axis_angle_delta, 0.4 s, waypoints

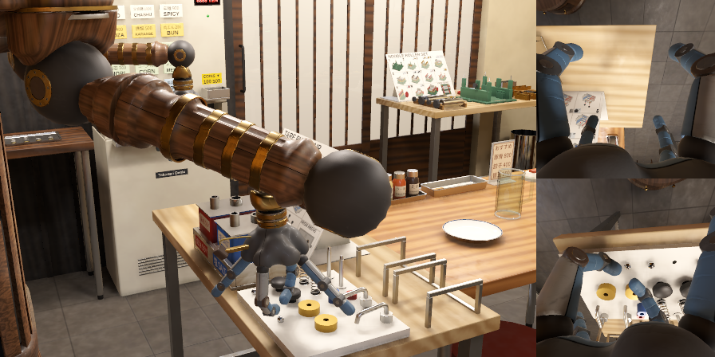R 444 -191 34, 5 -6 -100, 77 64 0, 24, tips 0 -22 163, 146 0 158, 0 22 163, -146 0 158. L 498 570 194, 1 -1 -100, -70 71 -1, 176, tips 0 98 179, 97 0 179, 0 -98 179, -98 0 179. Base. Camera -25 -1191 639, 39 87 -29, 91 -42 -2

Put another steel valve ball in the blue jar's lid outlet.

right position: 0.0 0.0 -3.4; rotation: 0.18 -0.84 0.51 0.1; gripper: 2.4; thumb: 0.0 0.0 0.0; index: 0.0 0.0 0.0; middle: 0.0 0.1 0.0; ring: 0.0 0.0 0.0
left position: 0.0 0.0 0.0; gripper: 17.6; thumb: 0.0 0.0 0.0; index: 0.0 0.0 0.0; middle: 0.1 -0.1 0.0; ring: 0.0 0.1 0.0
base: 0.0 0.0 0.0
